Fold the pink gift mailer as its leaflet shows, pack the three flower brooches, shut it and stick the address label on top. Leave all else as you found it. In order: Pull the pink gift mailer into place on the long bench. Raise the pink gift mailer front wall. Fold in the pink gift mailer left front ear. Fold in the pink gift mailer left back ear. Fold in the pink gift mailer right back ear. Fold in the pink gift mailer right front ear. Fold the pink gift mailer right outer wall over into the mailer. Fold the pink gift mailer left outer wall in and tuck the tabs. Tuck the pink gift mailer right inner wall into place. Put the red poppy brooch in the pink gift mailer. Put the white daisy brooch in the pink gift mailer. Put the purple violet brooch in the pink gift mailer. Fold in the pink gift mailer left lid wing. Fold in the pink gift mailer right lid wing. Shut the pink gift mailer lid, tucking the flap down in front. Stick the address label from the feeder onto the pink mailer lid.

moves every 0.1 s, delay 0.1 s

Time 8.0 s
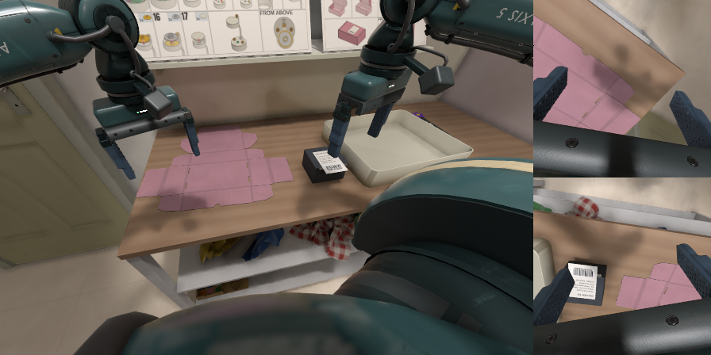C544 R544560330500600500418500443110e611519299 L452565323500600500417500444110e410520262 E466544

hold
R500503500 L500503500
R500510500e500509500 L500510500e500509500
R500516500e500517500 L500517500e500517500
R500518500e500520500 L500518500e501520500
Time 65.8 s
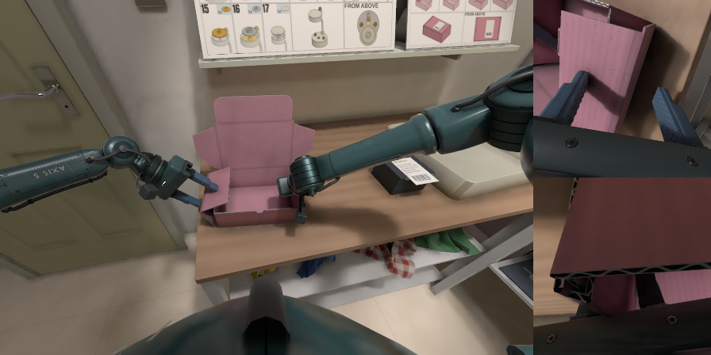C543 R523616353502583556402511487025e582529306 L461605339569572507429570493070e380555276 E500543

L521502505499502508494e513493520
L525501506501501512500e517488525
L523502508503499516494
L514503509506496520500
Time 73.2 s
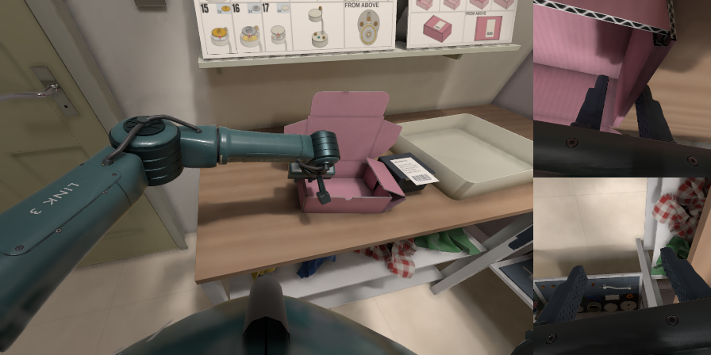C543 R617587282519598507461501592079e632556211 L528606358499588548400499501030e458545309 E500543

L477474469481500500500
L463485469486500500500
L453495471491499501503
L448499471493499501500
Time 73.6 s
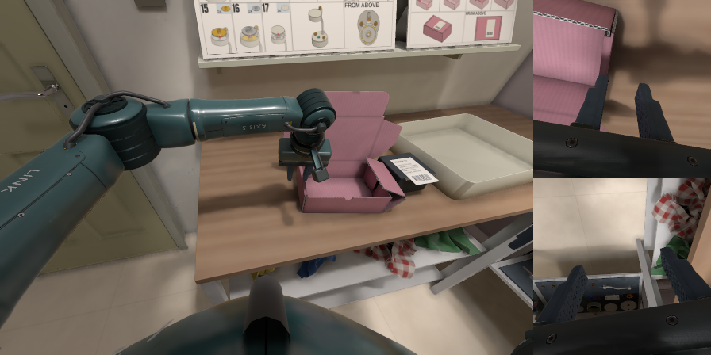C543 R617587282519598507461501592079e632556211 L519594345499597525400499502030e447540311 E500543

L447500471493499500500
L447500471493499500500
L447500471493499501500
L448500470493500501500
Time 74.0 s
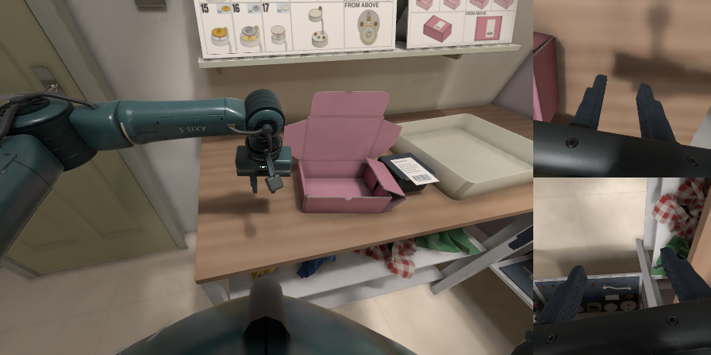C543 R617587282519598507461501592079e632556211 L497593332499599515400499501033e424540308 E500543

L448500470493500500500
L449500471493499500503
L452501473493499501500
L462501478495500501500
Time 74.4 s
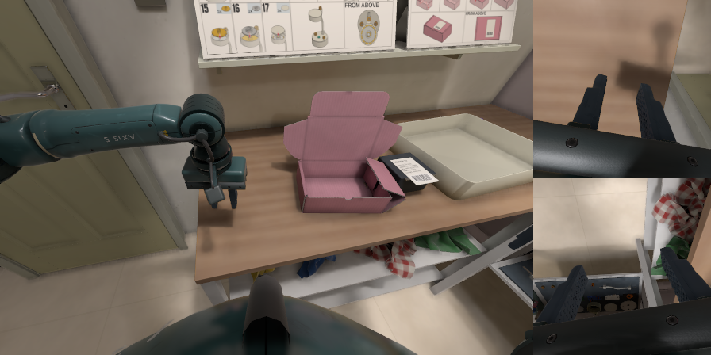C543 R617587282519598507461501592079e632556211 L474593320499600506400499501034e402540298 E500543

L473501485496500501500
L486500492
hold
L499500500
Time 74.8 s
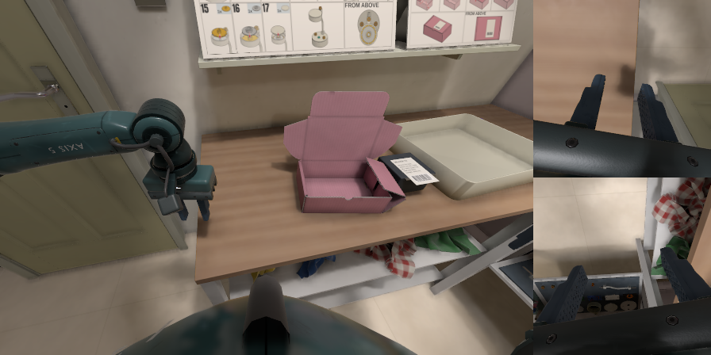C543 R617587282519598507461501592079e632556211 L462593313498600500400498501036e392541291 E500543

hold
L502501501
L512500507501500500500
L525500514503500500500
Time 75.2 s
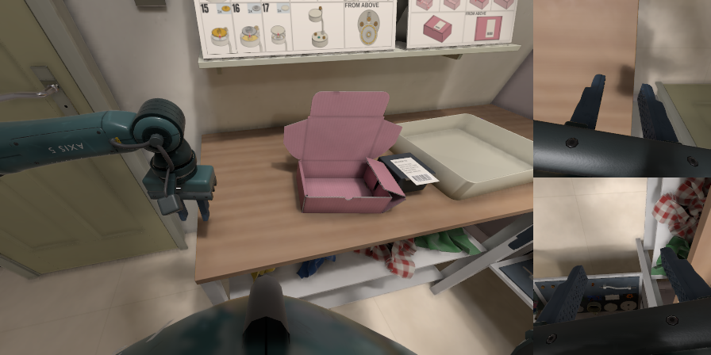C543 R617587282519598507461501592079e632556211 L463593313498600500400498501036e392541291 E500543

L539500521505500500500
L549500526506500500497
L554499529507500499500
L555499530508500499500
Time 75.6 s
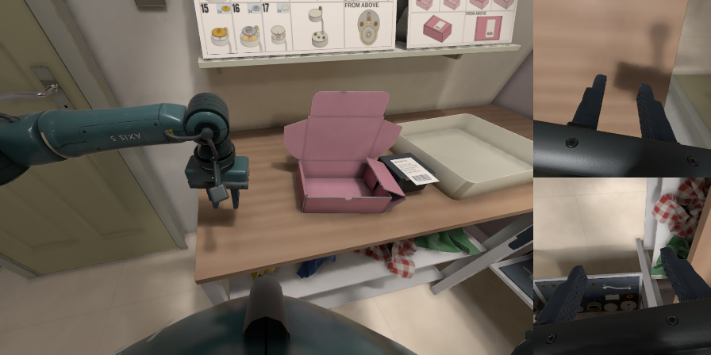C543 R617587282519598507461501592079e632556211 L481593323498600507400498501033e406541301 E500543

L555499531508500500500
L556499531508500500500
L556499531507500499500
L555499530508500499500
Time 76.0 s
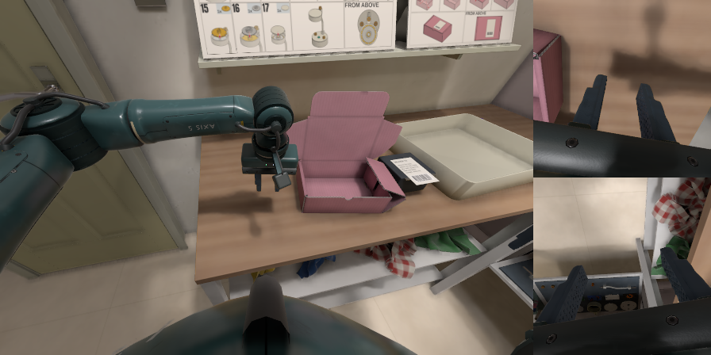C543 R617587282519598507461501592079e632556211 L505592336498598518400498500033e430540309 E500543

L550502531509501499500
L543507532511501499500
L527514531514500500500
L511520529515500500500
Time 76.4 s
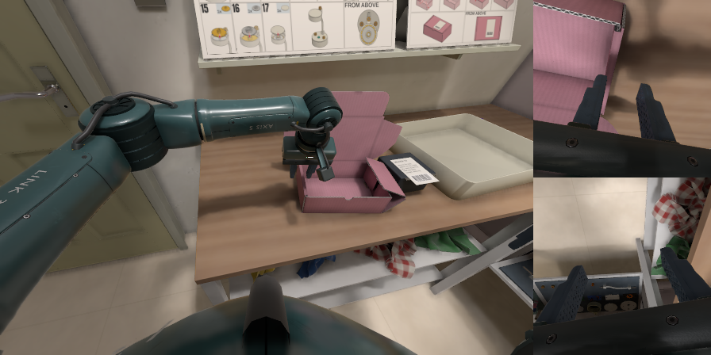C543 R617587282519598507461501592079e632556211 L525594349498595531400498500033e453540310 E500543

L502523526515500499500
L500524522513500499497
L500525517510501499500
L500526513508501500500
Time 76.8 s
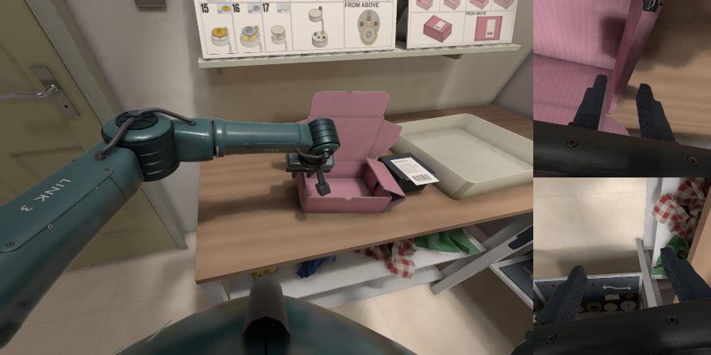C543 R617587282519598507461501592079e632556211 L527605360498587550400498500030e457544310 E500543

L500524510506500500500
R500500502500499500500 L500520508505500500495
R497500510500494502500 L500512504
R493500521501488504497e505486513 L500504501501500500495
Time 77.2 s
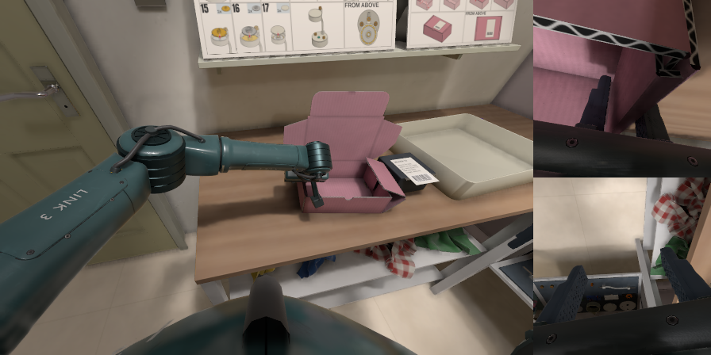C543 R617587283519598508460500592079e632556211 L527614364498582557400498500025e459550309 E500543

R489500532502482506500
R485501541502478508500 L499500500500500500495
R483501546502475510500
R483500548503473511497 L498500500500500500495
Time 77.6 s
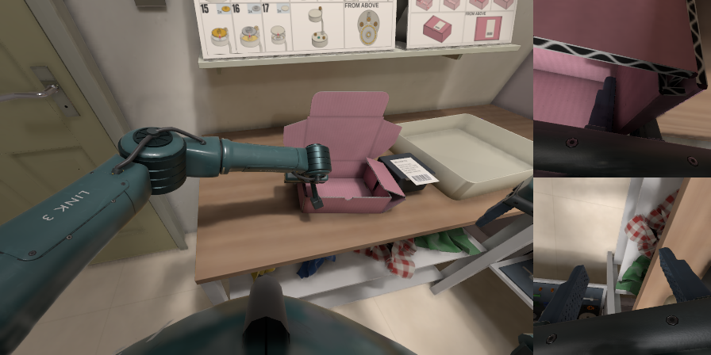C543 R611587298505599513436493576076e635550220 L527615364499582557400498500015e459551309 E500543

R483499549503472511500 L488500500
R482500548503472510500 L476500500500500500497
R481500548503473510500 L469500501
R481501547504474511497 L469500501
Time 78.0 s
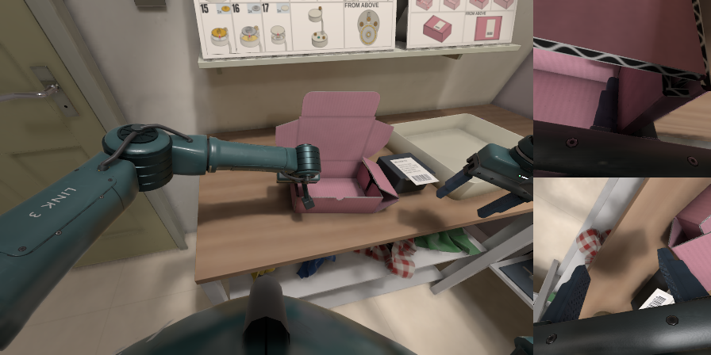C543 R603587319484598514412479544073e636542238 L520615364499582557400499500010e454550310 E500543

R478504543503477512500 L471500500
R476507539502481513500e488491542 L476501500500500500514
R473510535501485513500e486493539 L486501500
R472513531501489513500 L495501500
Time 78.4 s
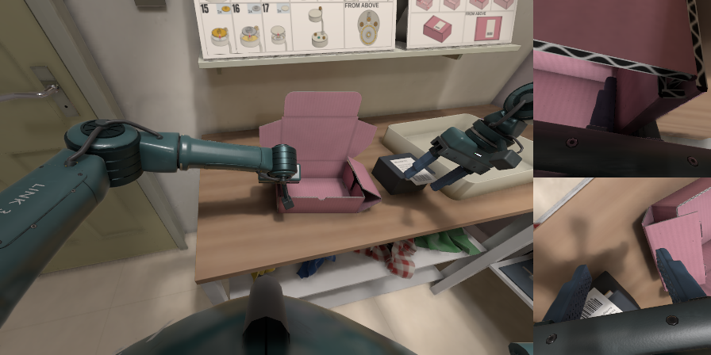C543 R594589337462592508409461513070e632538257 L508615364499582558400499500018e441548310 E500543

R472514528500492514500 L498506500499500504500
R473513526500493513500 L498511501500499507500
R477511521500494510500 L498516500500499508500
R484509515499496508500 L498519500500500508500
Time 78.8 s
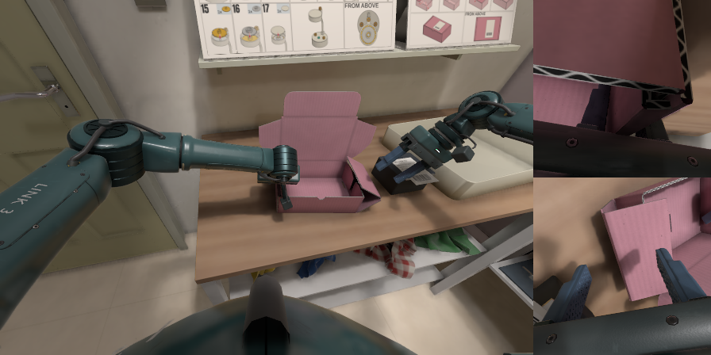C543 R582594350444583502417444502070e625539273 L508615365494582557400493500024e442548311 E500543

R493507508e494534507 L498520500500500507500
Re499520500
hold
hold
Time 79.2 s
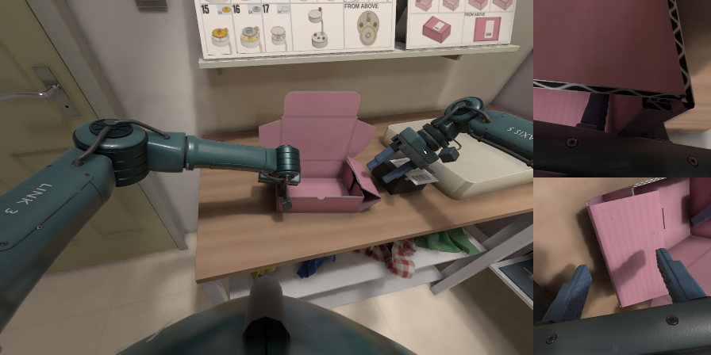C542 R578596352440580500420440500070e622549278 L508615365493582556401489502025e444548311 E500543

R500500502500500501500
hold
R498507502500500499497
R493516503500500498497
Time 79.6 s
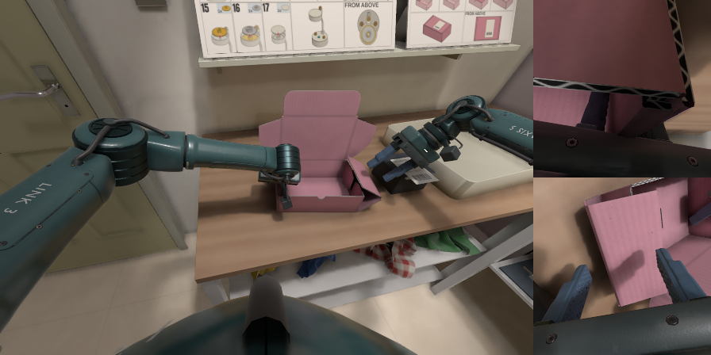C543 R578596352439579501421439500070e622549278 L508615365492583556401489502025e444548311 E500543

R487521503
R483520503499499499500
R479514503
R476506503500500501500
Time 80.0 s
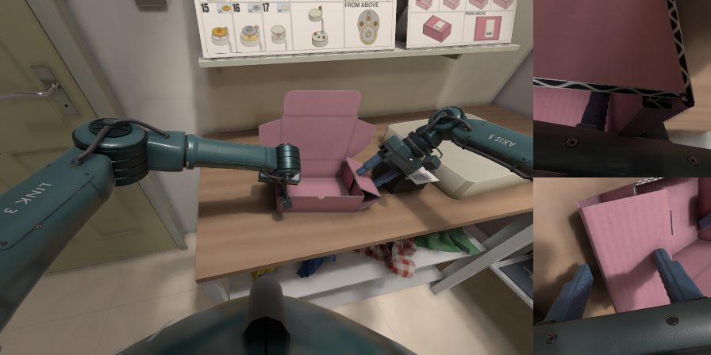C543 R572603353441581500419441500067e620551280 L508615365492583556401489502025e444548311 E500543

R473503503501501501497
R473503504502501498500
R479504507505503491494
R489505510509505483500
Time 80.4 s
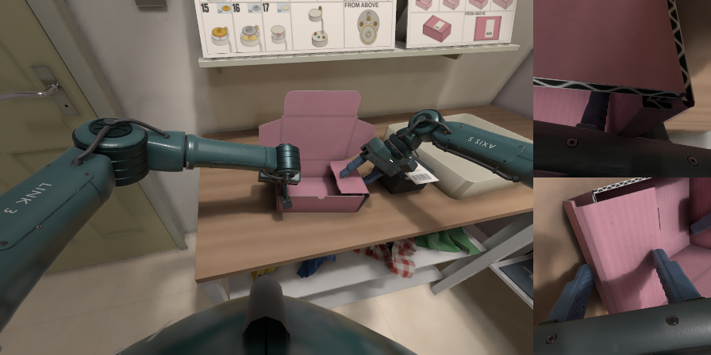C543 R561604354443582503418443499060e618552282 L507615365492583556401489502025e444548311 E500543

R496505511512506479493e499483503
R498504513513506478500
R499504514515505479490
R501505515516504479490
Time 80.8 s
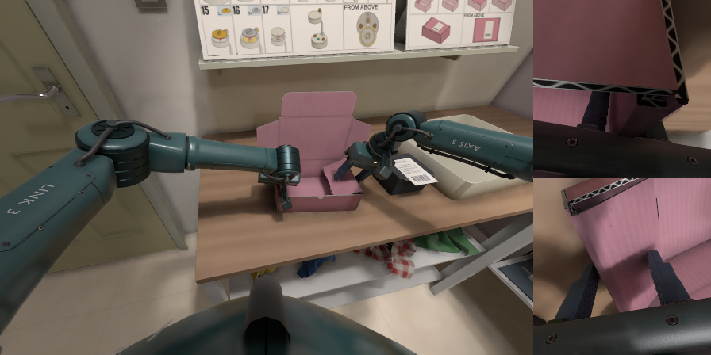C542 R560607358473594522404473500049e617547284 L507617365491583555401488501024e445549311 E500543

R501507516518503482490
R503512518520502485494
R502515516518501490496
R503518513514501495496
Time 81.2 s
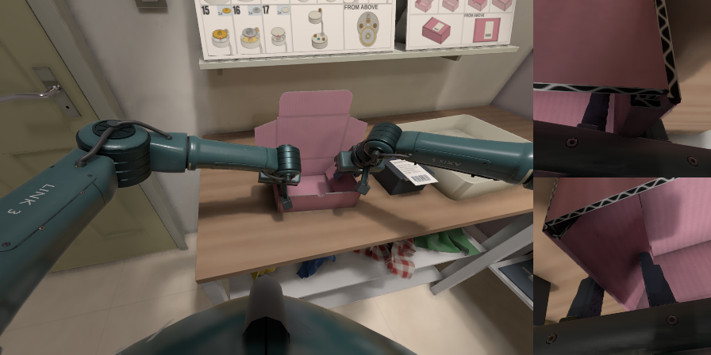C543 R561610364499588548400499500038e615546287 L507617365491583555401488501024e445549311 E500543

R504515509509500499462
R504511504503500500500
R505504502
R503502501
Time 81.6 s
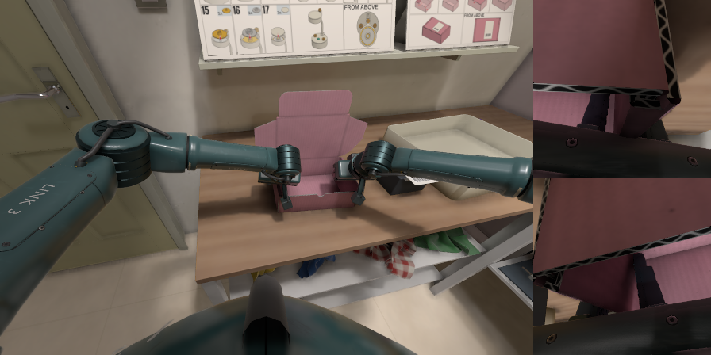C542 R563614366501582558400501500021e615549286 L507617365491583555401488501024e445549311 E500543

R501500501
R501499501
R503499502
R503499502
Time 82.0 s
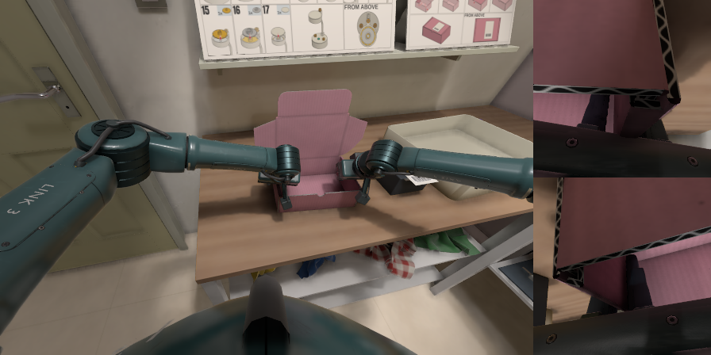C543 R564613366497582558400499497010e617548284 L507617365491583555401488502024e445549311 E500543

hold
hold
R504501503
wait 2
R503506502500502493507
R503510502500500490500
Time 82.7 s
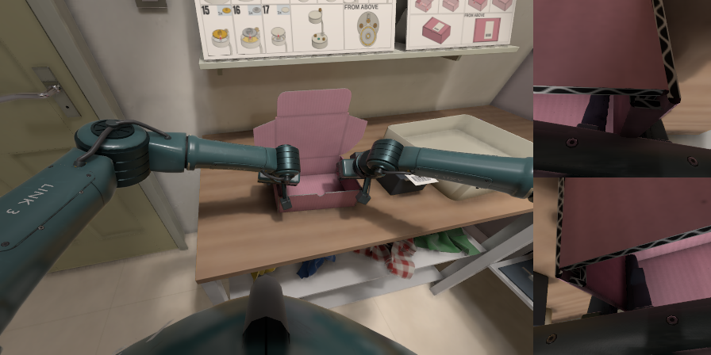C543 R564613366497582558400499497010e617548284 L507617365491583555401488502024e445548311 E500543

R502513502499501490500
R501514501499501492507
R501518501
R501523501498501496507
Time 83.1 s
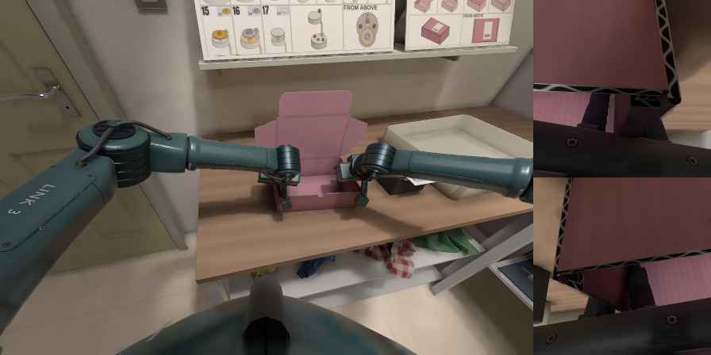C542 R564614367504581559401509495014e616549286 L507617365491583555401488502024e445549312 E500543

R501526500
R500526500499502496510
R500525500499502497508
hold
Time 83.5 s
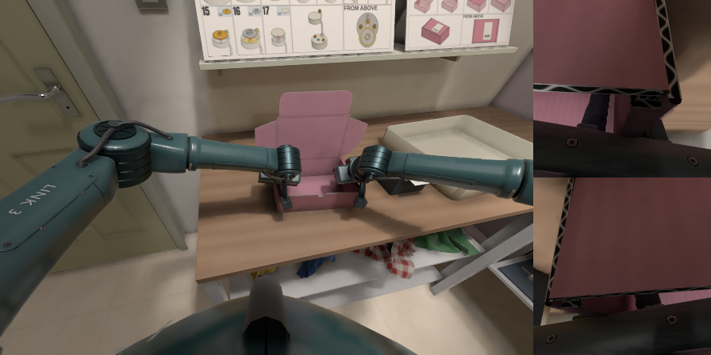C542 R565617367506581558401512494025e615550288 L507617365491583555401488501024e445549312 E500543

hold
hold
hold
R499513502502502501504
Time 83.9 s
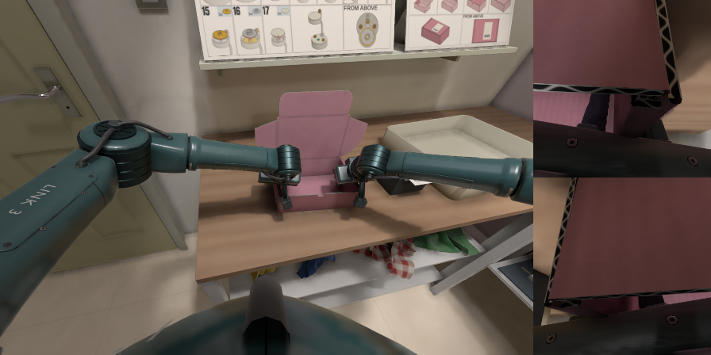C542 R565617366506582556401512494024e614549288 L507617366491583555401488501024e445549312 E500543

R498507502502502503508
R497500502502501504500
R498494502502501505503
R499489502502502505500
